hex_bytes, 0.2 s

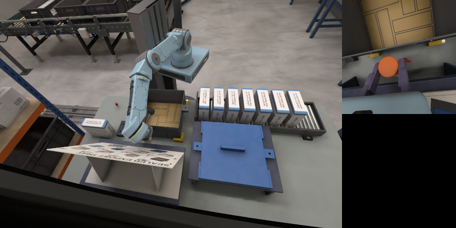R -183 678 397, 8 89 46, 99 0 -17, 37. Base. Camera 813, -9 80 59, 99 12 0

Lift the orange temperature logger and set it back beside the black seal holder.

94B7606EC80A82B7F7FEC800800800
